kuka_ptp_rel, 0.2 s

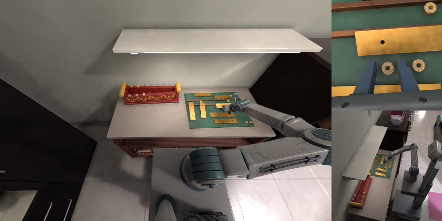R joints 87 76 61 107 84 -29 20, 525 -327 29, 50 2 -86, 6 -100 1, 32. Torso joints 535. Base. Camera -5 150 775, 57 0 -82, 1 -100 0

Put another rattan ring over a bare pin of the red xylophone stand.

PTP_REL {A1 -0.14, A2 0.26, A3 -0.38, A4 -0.10, A5 -0.59, A6 0.28, A7 0.38}
